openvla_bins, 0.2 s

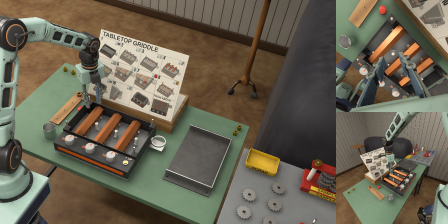R -310 -47 1521, -8 72 69, 82 -35 46, 39. Base. Camera 1241, 8 -71 -70

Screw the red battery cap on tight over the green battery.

105 105 152 132 101 102 72 128 128 128
